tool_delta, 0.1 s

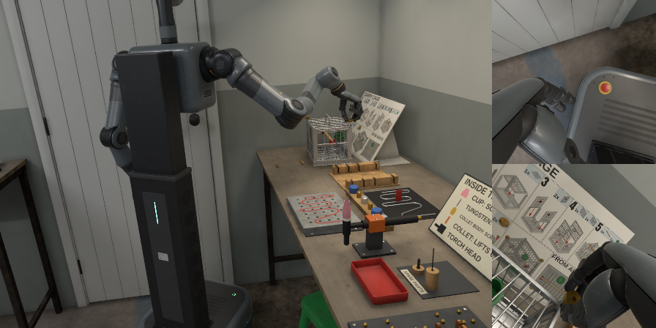R 430 409 1723, 0 100 0, 99 0 11, 16, tips 16 29 123, 25 61 125, 6 63 124, -14 43 57. L -461 900 1652, 42 65 -63, 23 -75 -62, 96, tips 17 13 122, 29 -106 123, 6 -107 125, -18 -107 121. Base. Camera 1440, -2 32 95, 100 7 0

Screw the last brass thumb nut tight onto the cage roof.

R500499507500500500485t501515496i499493498m500493497r500500500 Lm500500500
